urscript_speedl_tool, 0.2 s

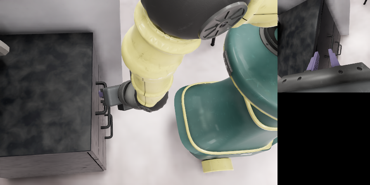R -64 611 290, -51 77 37, 84 36 41, 32. Camera 803, 4 90 43, 100 -5 0

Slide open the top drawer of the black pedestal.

speedl(in_tool([-0.083, 0.042, 0.087, 0.00, 0.38, 0.62]), a=5)
rq_move(181)
